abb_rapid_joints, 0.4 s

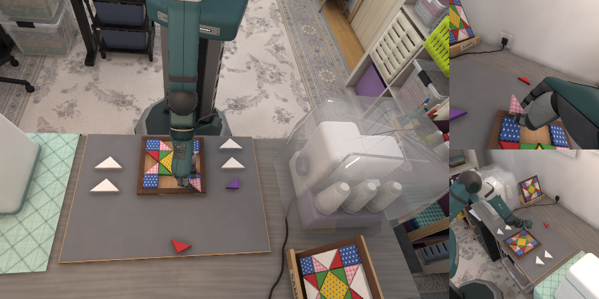R joints -18 50 110 -20 26, 595 204 72, 1 28 -96, 100 -4 0, 5, tips 15 34 124, 16 62 126, 7 44 68. Torso joints 642. Base. Camera 937 280 782, -56 -1 -83, -23 96 14
MoveAbsJ [-18.0,49.8,110.1,-20.0,26.1], vmax, fine, tool0;
g_MoveTo 4.7;
Set_thumb [15.3,33.5,124.1];
Set_index [15.5,62.4,125.6];
Set_middle [6.8,43.9,68.5];
Set_torso [641.5];
Set_base [0.0,0.0,0.0];

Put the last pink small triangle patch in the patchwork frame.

MoveAbsJ [-13.3,51.1,112.0,-22.9,24.9], vmax, fine, tool0;
g_MoveTo 0.0;
Set_thumb [15.8,37.3,123.1];
Set_index [16.0,58.6,124.7];
Set_middle [6.7,43.9,68.8];
Set_base [0.2,0.0,0.0];
